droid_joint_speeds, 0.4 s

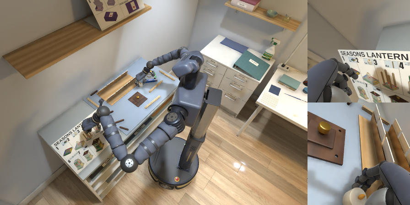R joints 48 69 -78 88 103 -30 -43, 497 -357 34, 0 0 -100, 71 70 0, 30, tips 15 23 124, 24 68 126, 6 69 125, -10 41 63, -21 39 57. L joints 67 61 -53 109 51 -93 62, 560 349 319, 0 0 -100, -91 -42 0, 54, tips 15 1 124, 15 -94 125, 6 -43 75, -10 -40 66, -21 -39 60. Torso joints 791. Base. Camera 40 825 1415, 16 -59 -79, -95 -31 4

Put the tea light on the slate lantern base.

[0.01, 0.02, 0.00, 0.02, -0.01, -0.01, 0.02, 0.84, 0.000, 0.000, 0.000, 0.000, -0.004, -0.001, 0.002, -0.005, -0.001, 0.000, 0.000, -0.009, -0.001, 0.000, -0.004, 0.00, 0.00, 0.00, 0.00, 0.00, 0.00, 0.00, 0.44, 0.000, 0.000, 0.000, 0.000, 0.000, 0.000, 0.000, 0.000, 0.000, 0.000, 0.000, 0.000, 0.000, 0.000, 0.000, 0.000, 0.000, 0.000, 0.000]
